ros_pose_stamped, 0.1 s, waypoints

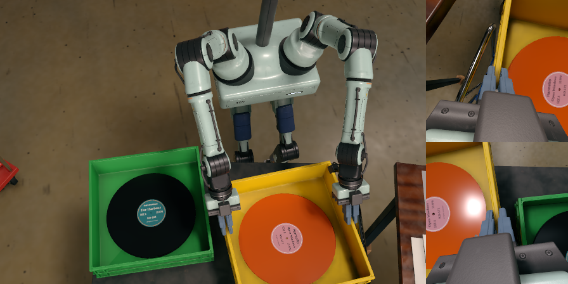R 531 -272 168, 57 1 -82, 3 -100 0, 10. L 572 99 168, 56 1 -83, 2 -100 0, 10. Camera 964 -365 1466, -49 7 -87, 19 98 -2
right_pose: {position: {x: 0.5312, y: -0.2721, z: 0.1684}, orientation: {x: -0.954, y: -0.012, z: -0.298, w: 0.004}}
right_gripper: {position: 0.0097}
left_pose: {position: {x: 0.5717, y: 0.0989, z: 0.1678}, orientation: {x: -0.955, y: -0.010, z: -0.295, w: 0.004}}
left_gripper: {position: 0.0097}

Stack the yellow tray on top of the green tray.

right_pose: {position: {x: 0.5265, y: -0.2799, z: 0.2223}, orientation: {x: -0.955, y: -0.012, z: -0.297, w: 0.002}}
right_gripper: {position: 0.0000}
left_pose: {position: {x: 0.5674, y: 0.0899, z: 0.2217}, orientation: {x: -0.955, y: -0.009, z: -0.297, w: 0.004}}
left_gripper: {position: 0.0000}
